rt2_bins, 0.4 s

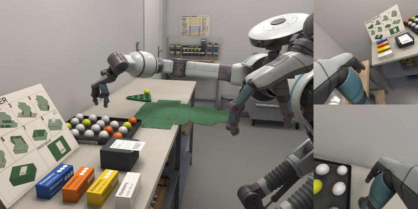R 905 -383 91, 0 1 -100, 68 -74 -1, 30, tips 21 23 153, 22 93 155, 9 54 93. L 518 521 278, 0 0 -100, -100 0 0, 119, tips 21 14 152, 30 -130 154, 6 -130 154. Base. Camera 862 1070 494, -17 -95 -28, -98 18 1

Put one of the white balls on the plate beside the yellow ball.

0 157 170 117 128 128 125 190 128 128 128 128 128 128 128 128 128 128 128 128 128 128 128 0 128 128 128 128 128 128 128 128 128 128 128 128
